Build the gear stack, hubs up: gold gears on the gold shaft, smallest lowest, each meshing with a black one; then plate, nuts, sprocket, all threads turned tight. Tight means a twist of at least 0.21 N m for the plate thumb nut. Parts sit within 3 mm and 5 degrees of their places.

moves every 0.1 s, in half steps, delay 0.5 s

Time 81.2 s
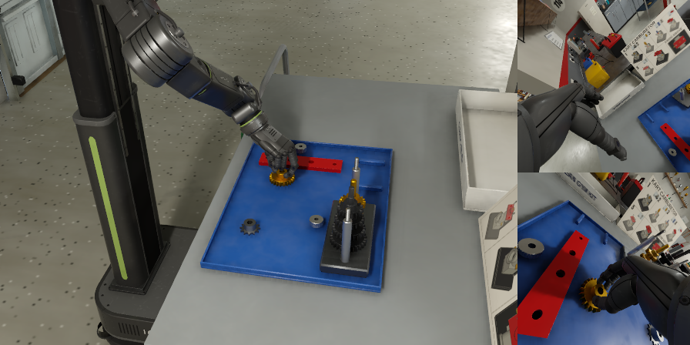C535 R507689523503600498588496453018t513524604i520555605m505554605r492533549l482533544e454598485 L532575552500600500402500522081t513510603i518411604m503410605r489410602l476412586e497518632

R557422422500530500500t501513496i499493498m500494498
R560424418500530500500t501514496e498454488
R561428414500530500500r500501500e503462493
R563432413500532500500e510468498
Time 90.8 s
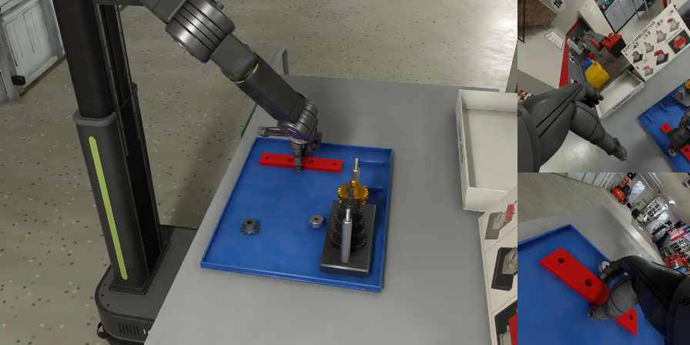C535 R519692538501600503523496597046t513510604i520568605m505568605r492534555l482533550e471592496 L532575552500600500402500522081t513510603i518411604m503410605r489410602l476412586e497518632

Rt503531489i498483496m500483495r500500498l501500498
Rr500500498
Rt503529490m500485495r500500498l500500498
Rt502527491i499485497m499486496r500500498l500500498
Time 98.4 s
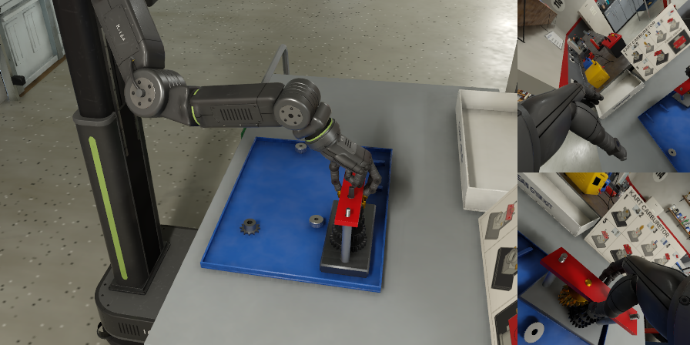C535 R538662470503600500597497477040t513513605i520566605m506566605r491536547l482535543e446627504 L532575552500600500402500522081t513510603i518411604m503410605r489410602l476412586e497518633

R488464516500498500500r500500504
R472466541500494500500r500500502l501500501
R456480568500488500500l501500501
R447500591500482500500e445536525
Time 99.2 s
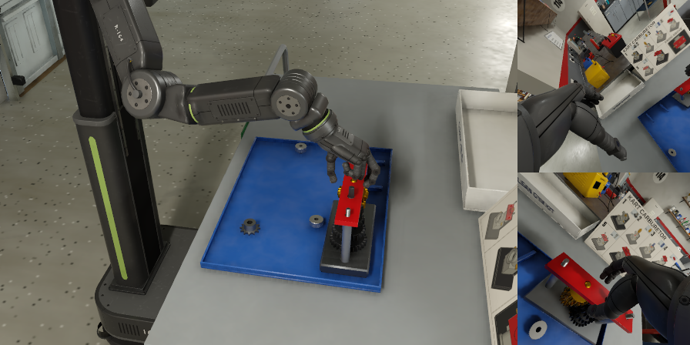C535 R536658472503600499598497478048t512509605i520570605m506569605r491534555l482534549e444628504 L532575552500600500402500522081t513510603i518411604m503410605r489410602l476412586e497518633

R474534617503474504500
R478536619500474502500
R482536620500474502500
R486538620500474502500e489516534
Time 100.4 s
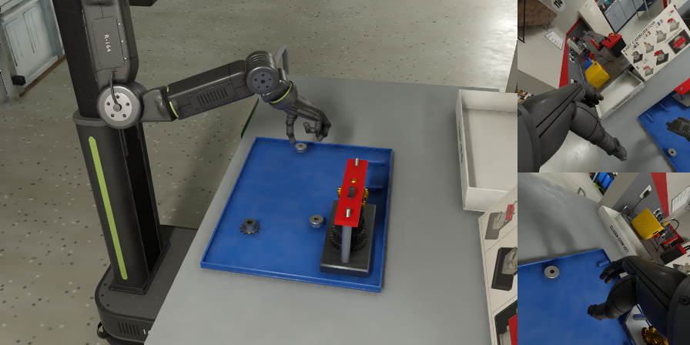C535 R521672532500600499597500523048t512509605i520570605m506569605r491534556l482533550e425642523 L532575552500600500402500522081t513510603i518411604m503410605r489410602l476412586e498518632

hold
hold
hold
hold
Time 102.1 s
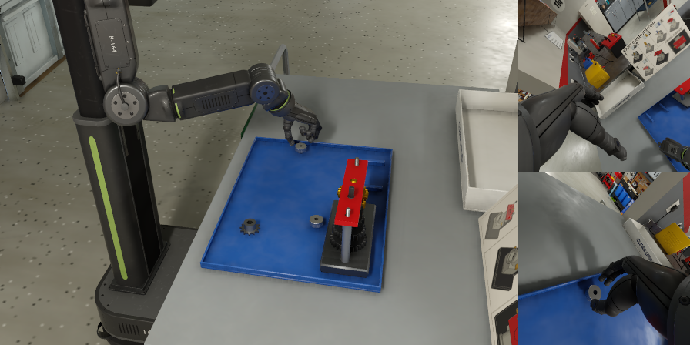C535 R519687551500600500593500537035t513517604i520564605m506564605r491534555l482533550e425645531 L532575552500600500402500522081t513510603i518411604m503410605r489410602l476412586e498518632

hold
Rt500503500i500498500m500497500
Rt500509500i500492500m500492500
Rt500511500i500489500m500489500
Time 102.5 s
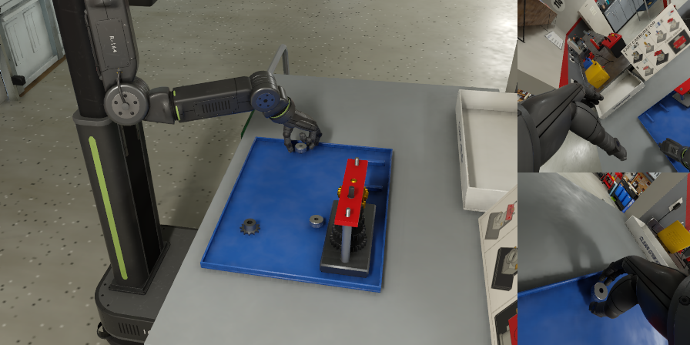C535 R519691551500600500593500537038t513514604i520565605m505565605r492534555l482533550e425645532 L532575552500600500402500522081t513510603i518411604m503410605r489410602l476412586e498518632

Rt500502500i500500501m500499500
Rt500506499i500499500m500498499r500500499l500500499
Rt501512497i499497499m500495498r500500497l501500498
Rt501514496i499494498m500493497
Rt501513496i499493498m500491497l501501498
Rr500500498l501500498
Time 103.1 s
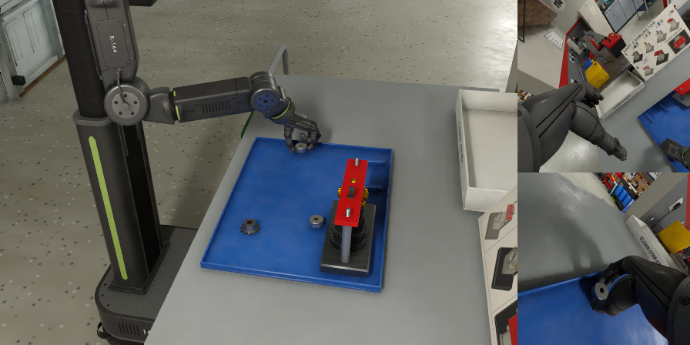C535 R519691551500600500593500537025t513521604i520558605m505558605r492534555l482533550e425645533 L532575552500600500402500522081t513510603i518411604m503410605r489410602l476412586e498518632

Rr500500498l500500498
Rr500500498l500500498
Rm500493498r500500498l500500498
hold
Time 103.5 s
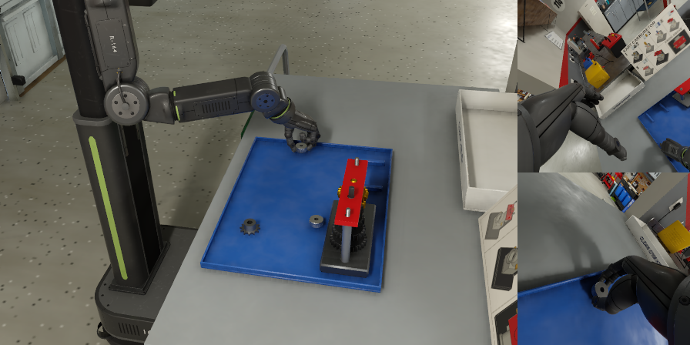C535 R519691551500600500593500537022t513524604i519558605m505558605r492534553l482533548e425645533 L532575552500600500402500522081t513510603i518411604m503410605r489410602l476412586e498518632

R498488500r500500498l500501498
R500476498
R504462485500496500500
R512452470500494500500t500512497i500494499r500501499l500501499
R521444442500490500500
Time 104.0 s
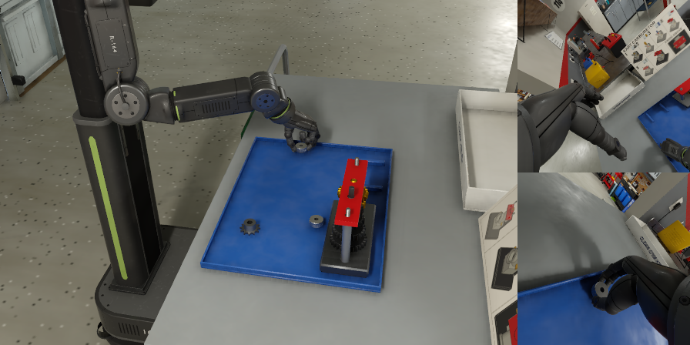C535 R519691551500600500593500537021t513524604i519558605m505557605r492534550l482533545e425645533 L532575552500600500402500522081t513510603i518411604m503410605r489410602l476412586e498518632

R532442420500488500500
R536440405502484500500
R537440399502484500500r499501499
R539438399500484500500
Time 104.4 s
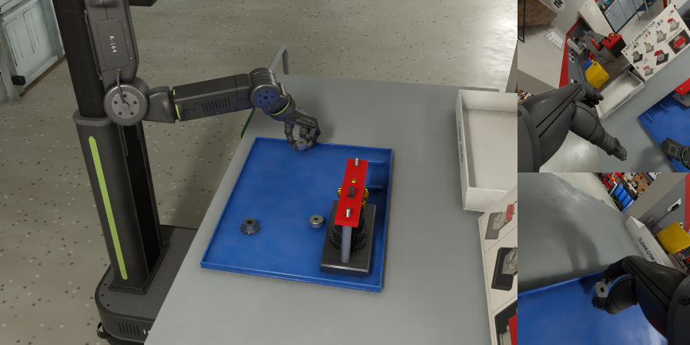C535 R519688550500600500593500537021t513524604i519558605m505558605r492534548l482534544e425645531 L532575552500600500402500522081t513510603i518411604m503410605r489410602l476412586e498518632

R539438401500484500500e552444419
R537438401500484500500e551430411
R537438399500484498500e549418409
R537438399500484498500t502513497r500501500e550412419
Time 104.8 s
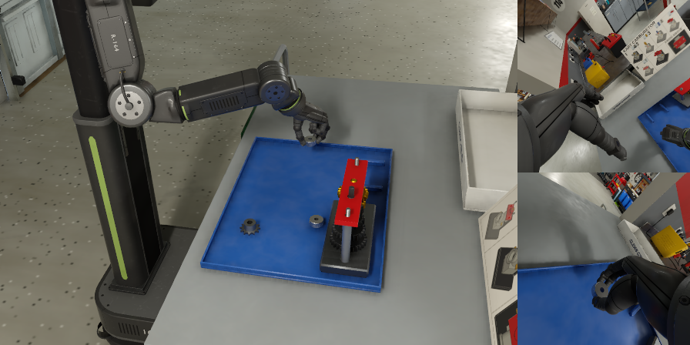C535 R525678537500600500590500544021t512523604i520557605m505557605r492534548l482535543e431641522 L532575552500600500402500522081t513510603i518411604m503410605r489410602l476412586e498518632

R537438399500484500500e554408429
R536442403500484500500e556408445
R533448412500486500500e555414461
R524468432500490498500e545436479
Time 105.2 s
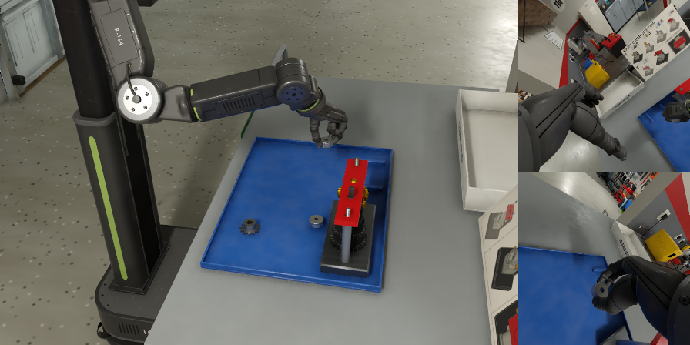C535 R532667519500600500584500554021t512523604i520557605m505557605r491535547l482535543e440632507 L532575552500600500402500522081t513510603i518411604m503410605r489410602l476412586e497518632

R515488453498494498500e536462494
R507500479e523486503
hold
R498500502
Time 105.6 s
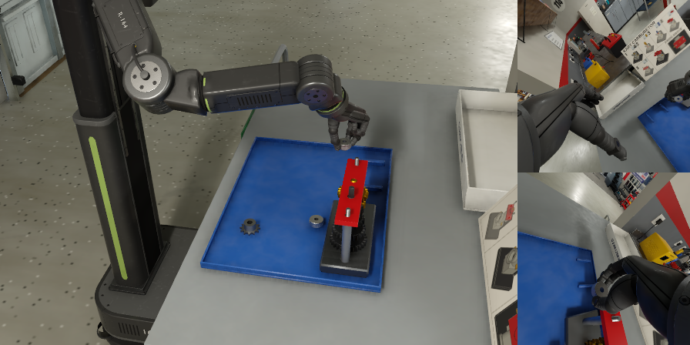C535 R539657500500600500578500562021t513524604i520557605m505557605r491536547l482535543e449616494 L532575552500600500402500522081t513510603i518411604m503410605r489410602l476412586e497518633

hold
hold
R496504501
R496510499
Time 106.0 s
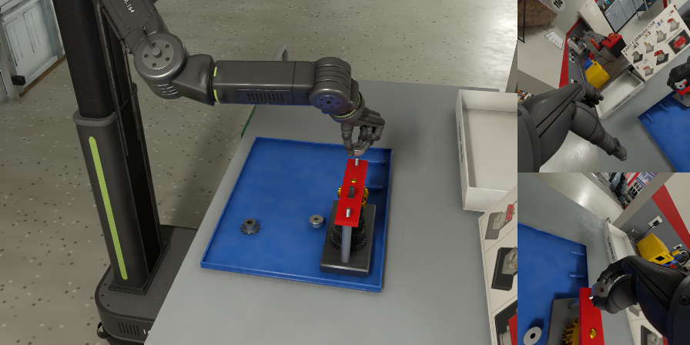C535 R543653489500600500575500566021t513524604i520557605m505557605r491536547l482535543e455607491 L532575552500600500402500522081t513510603i518411604m503410605r489410602l476412586e497518633

R496514501
R496512503
R498508502
R498502502
hold
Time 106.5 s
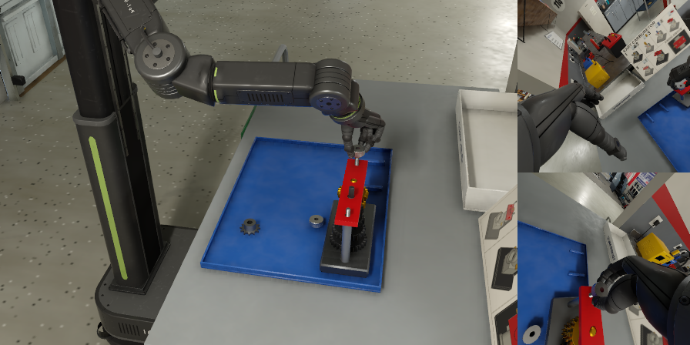C535 R543654489500600500575500566021t513524604i520557605m505557605r491536547l482535543e455607491 L532575552500600500402500522081t513510603i518411604m503410605r489410602l476412586e497518633

hold
R496502503500506500500
R496506503500514500500
R497506505500530500500t502513496
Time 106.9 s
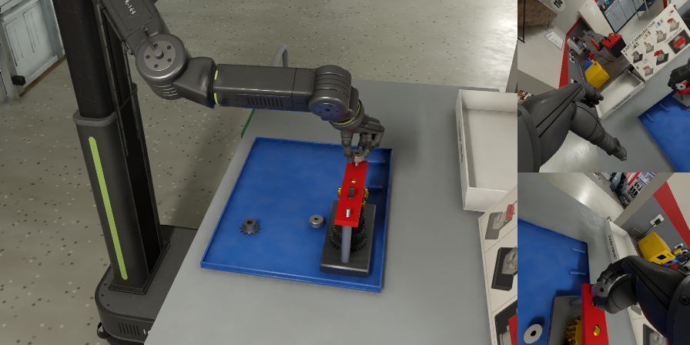C535 R543657489500600500575500566021t513524604i520557605m505557605r491536547l482535543e456608492 L532575552500600500402500522081t513510603i518411604m503410605r489410602l476412586e497518633

R497502505500544500500
R496498503500560500500
R496498503500568498500
R497498505500564498500
R501496508500556498500e484544525
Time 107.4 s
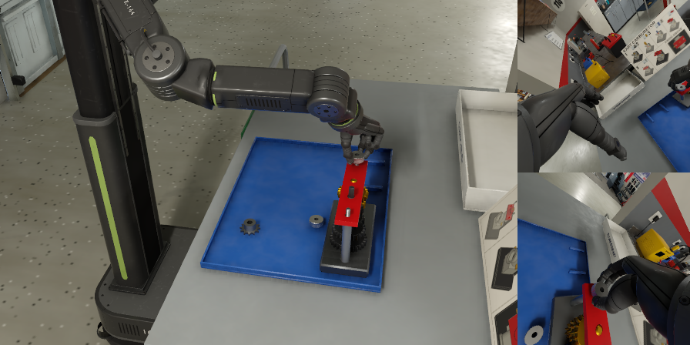C535 R543658489500600500579500562021t513524604i520557605m505558605r491536547l482535543e455609492 L532575552500600500402500522081t513510603i518411604m503410605r489410602l476412586e497518633

R504494510500552498500e505596582
R501494506500556498500e525626638
R496498501500558500500t504515496i499497499e541614662
R492502501500552502500t505516495e544574639
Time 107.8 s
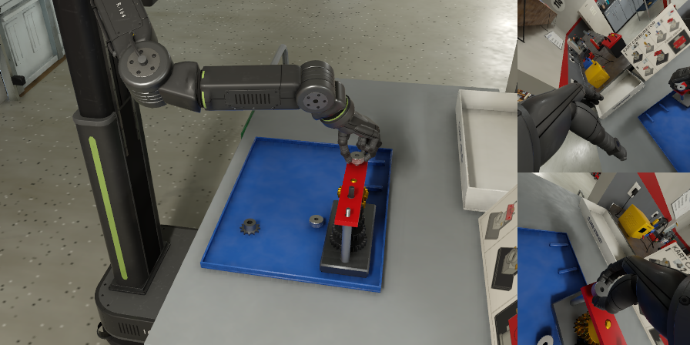C535 R542658489500600500596500529021t513524604i521558605m506558605r491536547l482535543e448610489 L532575552500600500402500522081t513510603i518411604m503410605r489410602l476412586e497518633

R492502501501536504500e535538596
R494502501500520502500t502515496i499495499e522514549
R496500501
hold
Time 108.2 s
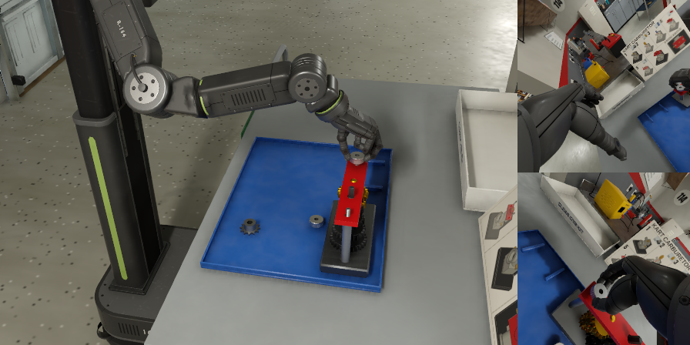C535 R543657489502600500600498496021t512522604i520555605m505556605r491536547l482535543e447624501 L532575551500600500403500522081t513510603i518411604m503410605r489410602l476412586e497518633

hold
hold
Rt500509498i499495499m500495499
Rt500503500i500499500m500499500
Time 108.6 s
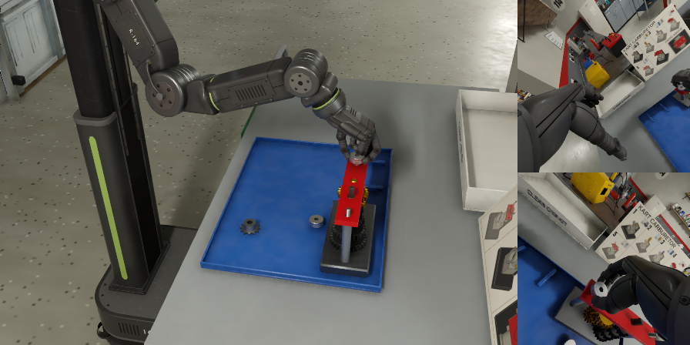C535 R542658489501600501597499475021t514524604i520558605m505557605r491536547l482535543e452634520 L532575552500600500402500522081t513510603i518411604m503410605r489410602l476412586e497518632

Rt500499500i500501500m500501500
Ri500502500m500501500
Rt500498500i500502500m500502500
Rt500498500i500502500m500502500
Rt500493500i500506500m500507500r500500501l500500501
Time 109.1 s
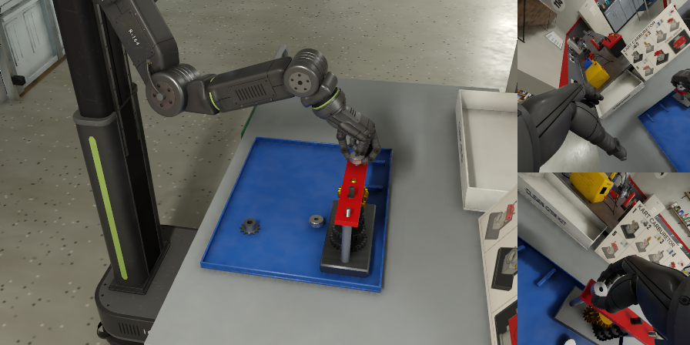C535 R542658489501600501597499474023t514523605i520559605m505558605r491536547l482535543e453634521 L532575552500600500402500522081t513510603i518411604m503410605r489410602l476412586e497518632

Rt499493500m500505500l500499503
Ri500502500r500498505
Rt499497500r500499503l501498504
R502498500t499499500r500498504l500500503
R516498485498502500500r500498503
R529498475r500499503l500500501
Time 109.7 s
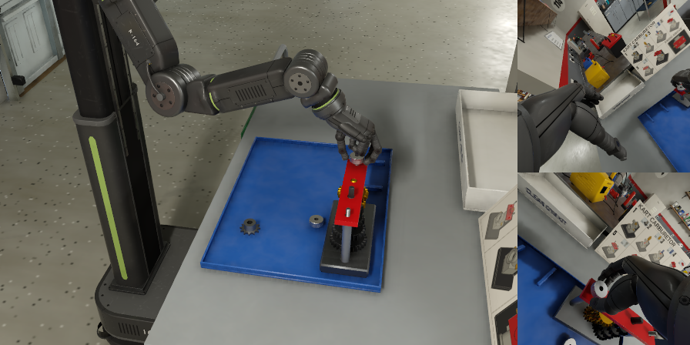C535 R542658489500600501597500474033t514518605i520564605m505563605r491536548l482535543e453634521 L532575552500600500402500522081t513510603i518411604m503410605r489410602l476412586e497518632

R527498494500500500500l500500501
R519498517502498500500
R510498523r500501501l501500501
Rt503508500
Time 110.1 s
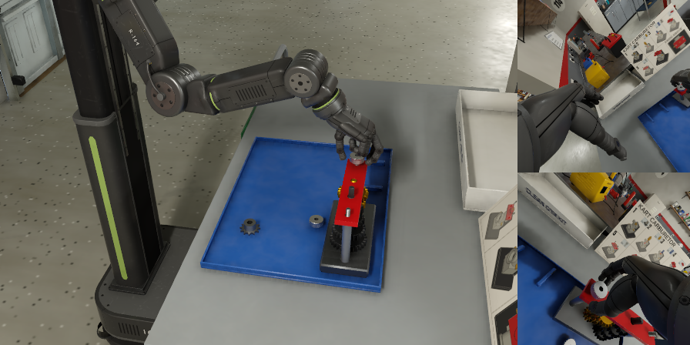C535 R543658489500600501597500474038t513514605i520565605m506564605r492534552l482533548e453634521 L532575552500600500402500522081t513510603i518411604m503410605r489410602l476412586e497518632

Rt506510500
Rt507511500l500499501
Rt508513499
Rt509514499
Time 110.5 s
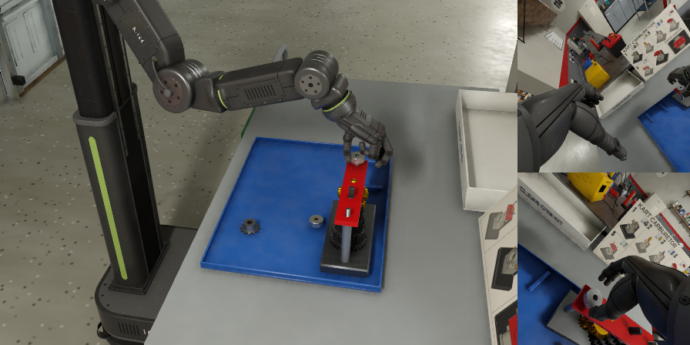C535 R547658487500600501597500474045t508507604i520565605m506564605r492533554l481534549e457631520 L532575552500600500403500522081t513510603i518411604m503410605r489410602l476412586e497518632

Rt510516499
R503498508t511517499
Rt510518498
Rt509520498
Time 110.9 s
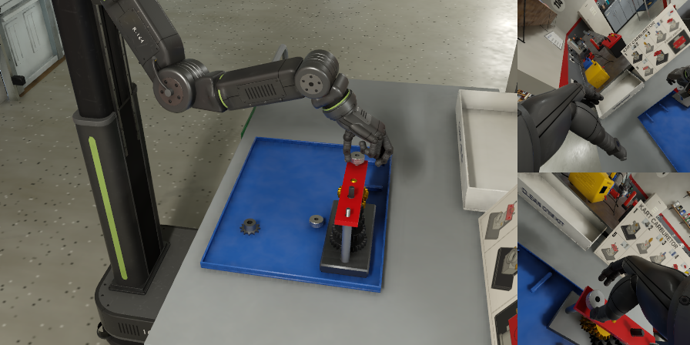C535 R547658488500600501597500475045t507507604i520565605m505564605r492534555l482533550e457631520 L532575552500600500403500522081t513510603i518411604m503410605r489410602l476412586e498518632

Rt507521497
Rt504522497
Rt500521497
Rt496519497
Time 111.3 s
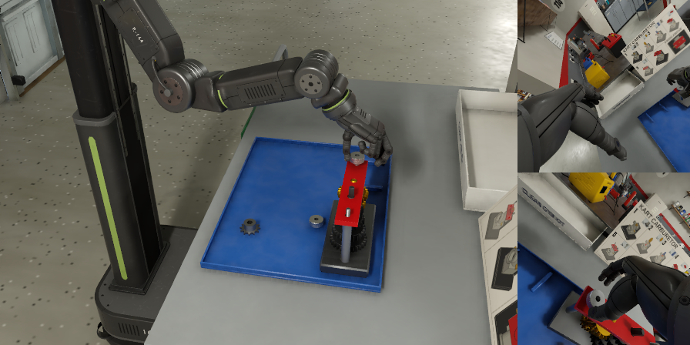C535 R547658488500600501597500475045t512507604i520565605m506564605r492534555l482533550e457632520 L532575552500600500402500522081t513510603i518411604m503410605r489410602l476412586e498518633

R499498494
R495498483498500498500t492511498
R494498477t490507499
R496498486t487502500
